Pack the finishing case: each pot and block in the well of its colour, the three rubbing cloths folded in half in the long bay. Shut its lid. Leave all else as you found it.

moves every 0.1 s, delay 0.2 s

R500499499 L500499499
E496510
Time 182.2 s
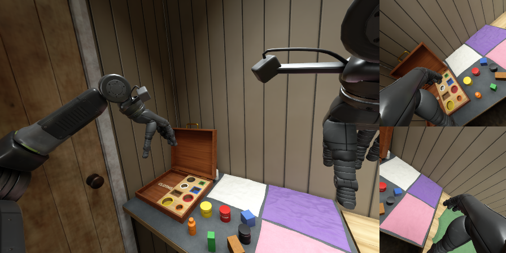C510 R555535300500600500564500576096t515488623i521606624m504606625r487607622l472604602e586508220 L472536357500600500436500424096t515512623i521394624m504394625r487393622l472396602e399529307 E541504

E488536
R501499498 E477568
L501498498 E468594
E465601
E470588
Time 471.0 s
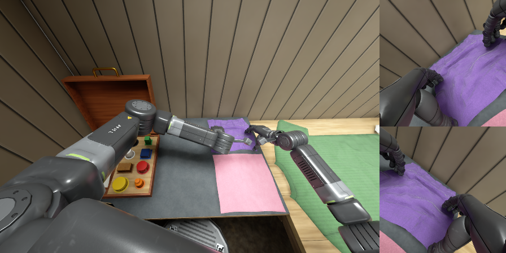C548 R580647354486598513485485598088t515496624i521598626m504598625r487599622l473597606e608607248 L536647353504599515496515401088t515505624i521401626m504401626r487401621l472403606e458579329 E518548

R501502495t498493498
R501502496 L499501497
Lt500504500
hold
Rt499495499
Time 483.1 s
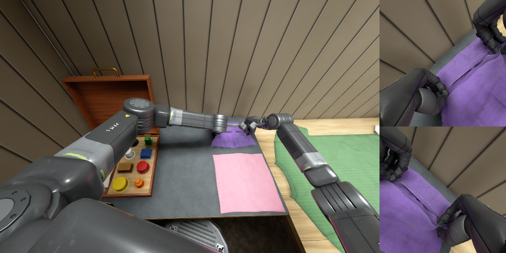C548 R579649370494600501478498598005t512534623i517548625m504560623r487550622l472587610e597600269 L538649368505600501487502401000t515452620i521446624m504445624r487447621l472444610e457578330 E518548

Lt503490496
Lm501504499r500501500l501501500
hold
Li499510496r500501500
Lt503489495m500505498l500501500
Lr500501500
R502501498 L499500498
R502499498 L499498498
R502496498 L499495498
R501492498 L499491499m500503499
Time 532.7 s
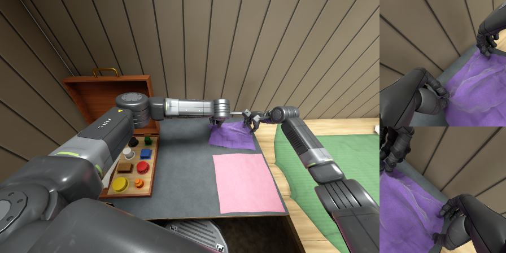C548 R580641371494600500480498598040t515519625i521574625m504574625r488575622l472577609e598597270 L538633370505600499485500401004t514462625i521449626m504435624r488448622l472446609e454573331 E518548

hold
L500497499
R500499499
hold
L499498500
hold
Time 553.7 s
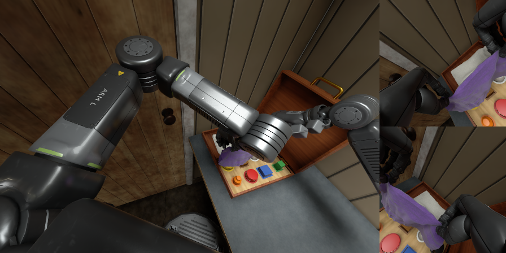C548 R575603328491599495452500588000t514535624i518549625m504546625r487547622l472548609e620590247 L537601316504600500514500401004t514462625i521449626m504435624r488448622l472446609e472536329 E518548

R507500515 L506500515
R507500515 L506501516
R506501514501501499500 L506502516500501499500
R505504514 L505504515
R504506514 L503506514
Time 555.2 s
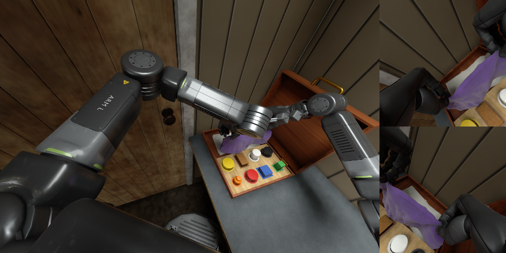C548 R581614348491600496453500588000t514535624i518549625m504546625r487547622l472548609e613592258 L543613336505600500513499401004t514462625i521449626m504435624r488448622l472446609e470544330 E518548

hold
hold
hold
R498498500
hold
hold
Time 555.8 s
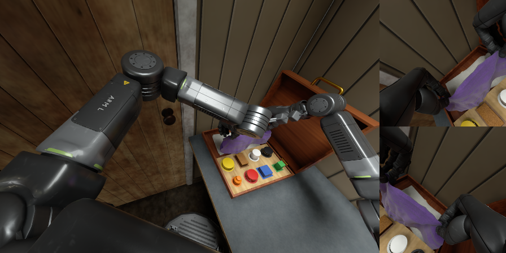C548 R581615348491600496453500588000t514535624i518549625m504546625r487547622l472548609e613592258 L543613337505600500513499401004t514462625i521449626m504435624r488448622l472446609e470544330 E518548

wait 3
R498501500 L498501500
R498504501 L498504501
R498507502 L498508502
R498509503 L497510503
R497511505 L497510505
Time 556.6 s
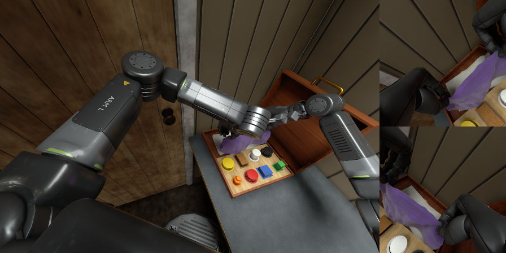C548 R581615349491600496453500588000t514535624i518549625m504546625r487547622l472548609e612592259 L543614337505600500513499401004t514462625i521449626m504435624r488448622l472446609e470545331 E518548

R496511506499500500500 L496510507
R496510507 L496510508
R496508509499500499500 L496509508499500500500
R496508509 L496508509
R496507509 L495508510499500499500e496501501
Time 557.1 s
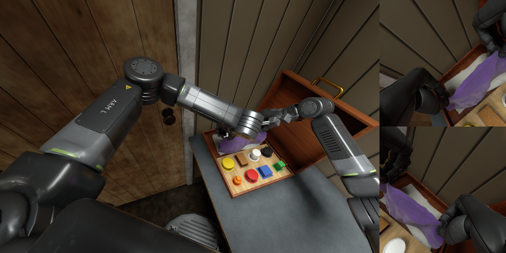C548 R580621352491599495453500588000t514535624i518549625m504546625r487547622l472548609e610594261 L542620340505600500513499401004t514462625i521449626m504435624r488448622l472446609e469548331 E518548

R496508509499500500500 L495509509e496501501
R496507509 L496508509499500499500e496504501
R495508509499500499500 L496509509e496507501
R496507509 L496507509499500500500e496506501
R496509509499500499500 L495508509499500500500
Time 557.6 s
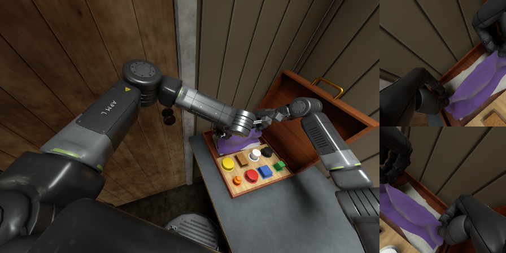C548 R578627357492599493453502588000t514535624i518549625m504546625r487547622l472548609e606594265 L540626345505600498512497401004t514462625i521449626m504435624r488448622l472446609e467550332 E518548

R496508509 L495508510499500499500
R495507509499500500500 L496508509
R496508509 L496508509499500499500
R496508509499500499500 L496508509
R496508508 L496508509499500500500
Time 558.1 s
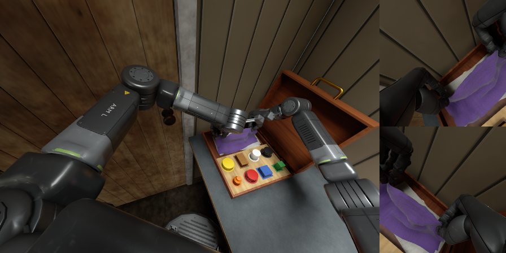C548 R577632362493599491453505588000t514535624i518549625m504546625r487547622l472548609e601594270 L539631350506600496512495401004t514462625i521449626m504435624r488448622l472446609e464554332 E518548

R496508508 L496509508499500500500
R497509508499500500500 L496509507
R496510508 L496510507499500499500
R497510506499500499500 L497510507
R497509505 L497510506
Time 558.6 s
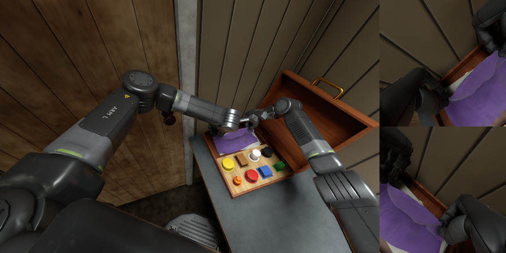C548 R575637367493599489453507588000t514535624i518549625m504546625r487547622l472548609e596593275 L537636355506600494513493401004t514462625i521449626m504435624r488448622l472446609e463557332 E518548

R498508504 L498509504500500500500
R498506503 L498506502
R499503502 L499503501
L499501500
R499500499
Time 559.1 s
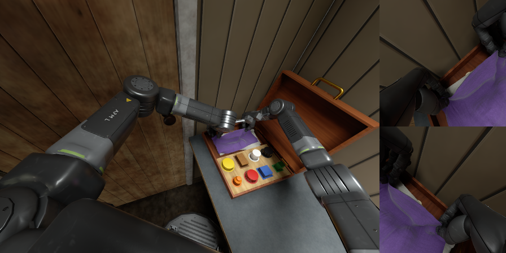C548 R574642370494599488453508588000t514535624i518549625m504546625r487547622l472548609e592592278 L536641358507599492512492401004t514462625i521449626m504435624r488448622l472446609e462561332 E518548

hold
hold
R500498499
hold
R500498499499500500500
hold
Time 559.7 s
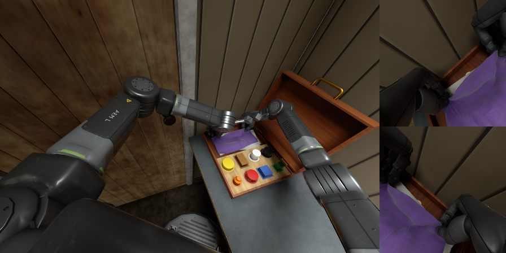C548 R574643371494599488453508588000t514535624i518549625m504546625r487547622l472548609e591592279 L536642358507599492512492401004t514462625i521449626m504435624r488448622l472446609e462561332 E518548

R500498499500500500500
hold
hold
R499499499
L499499500499500500500
Rt504522492i501486494m501496498r500501500l500501500 Lt504477491i499515494r500499500l500499500
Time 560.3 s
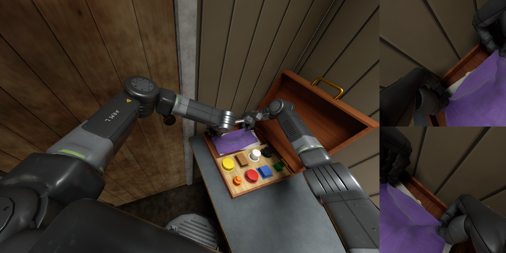C548 R575643371494599487453508588000t514535624i518549625m504546625r487547622l472548609e591592279 L536642358507599492512492401004t514462625i521449626m504435624r488448622l472446609e462561332 E518548

Rt503513496i502495498m500504500r499507501l499506501 L499499499t503487495i500506498m500499501r499494500l500495500
Rt501499499i501511501m500513500r500513501l499515501 Lt502504499i499491500m500497501r499487500l500488500
Rt500490500i499517501m500518501r499522502l500521500 Lt503515501i497482501m500496502r500489500l500485500
Rt500487501i499518500m500513500r501514499l501515500 Lt504518502i499482500m500497501r501492500
Rt500490501i500512499m500510500r501509499l501507499 Lt501512501i499488499r500494500l501494500
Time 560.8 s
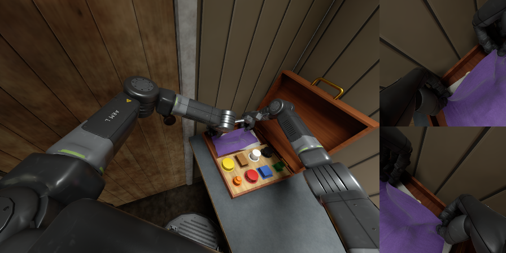C548 R575643371494599487453508588003t515536623i521554626m504555625r487556623l471559610e591592279 L536642358507599491512491401005t513461623i522447626m504434625r487439622l472438609e462561332 E518548

Rt500497501i500504500r501502498l501502499 Lt500504500
Ri500501500 Li500499500r500497500
hold
Rl500501500
hold
hold
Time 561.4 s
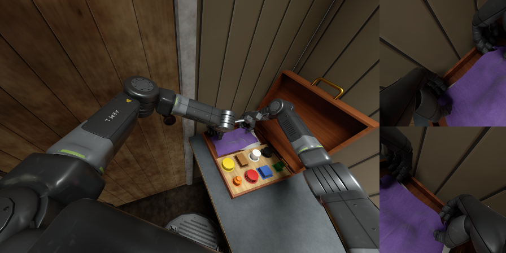C548 R575643371494599487453508588028t515525625i521569626m504568625r488568621l472571609e591592279 L536642358507599492512491401028t515475624i521432626m504431625r488431622l473429610e462561332 E518548

hold
hold
R499499499
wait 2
R499497499 L499496500
R498494501 L499493501e500494501
R498489502 L498489503e499491501
R498485502 L498486503501500500500
R499481502502500500500 L499482502502500500500
R499483500 L499484499
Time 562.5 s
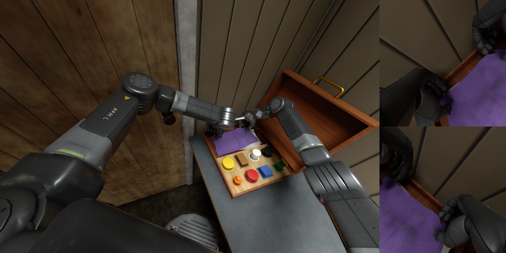C548 R574641371494599487453508588028t515525625i521569626m504568625r488568621l472571609e591591280 L536639359507599491512491401028t515475624i521432626m504431625r488431622l473429610e462559332 E518548

R500483498502500501500 L499483498502500501500
R500482497502500501500 L500482498502500501500
R501483497502500501500 L500483497502500500500
R500483497502500501500 L500483498502500500500
R499483497502500501500 L500483498502500501500
